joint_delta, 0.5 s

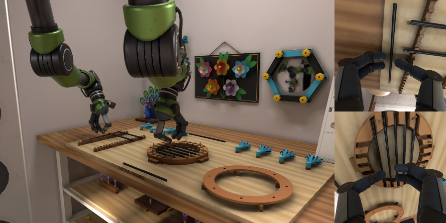R joints -35 12 77 17 -112 40, 433 45 805, 20 -1 -98, 98 -1 20, 17, tips 0 -18 129, 12 16 130, -12 16 131. L joints 43 12 71 30 -108 51, 414 462 770, 0 3 -100, 3 -100 -3, 17, tips 0 17 129, 12 -16 131, -12 -17 131. Torso joints 694. Base. Camera -182 -543 1048, 70 70 -17, 70 -71 -2

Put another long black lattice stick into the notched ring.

R509277788455487482501t500501500i500500500m500500500 L500501498500501500499t500500500i500500499m500501500 B500500500
